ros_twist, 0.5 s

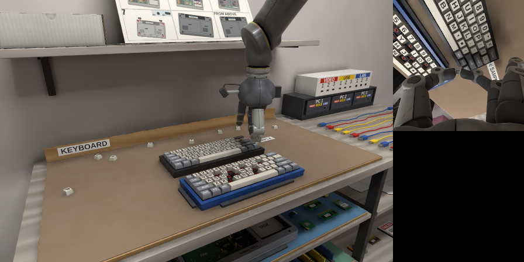R 524 -281 77, 2 -3 -100, 60 -80 4, 8, tips 0 -18 158, 30 114 166, 0 14 160, -30 111 168. Base. Camera 203 349 352, 61 -71 -35, -76 -65 -2

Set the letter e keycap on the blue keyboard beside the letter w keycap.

twist: {linear: {x: -0.008, y: 0.240, z: 0.009}, angular: {x: -0.01, y: 0.01, z: -1.40}}
gripper: {position: 0.000}
thumb: {thumb_x: 0.000, thumb_y: 0.000, thumb_z: 0.000}
index: {index_x: 0.000, index_y: 0.000, index_z: 0.000}
middle: {middle_x: 0.000, middle_y: 0.000, middle_z: 0.000}
ring: {ring_x: 0.000, ring_y: 0.000, ring_z: 0.000}
cmd_vel: {linear: {x: 0.000, y: 0.000}, angular: {z: 0.000}}
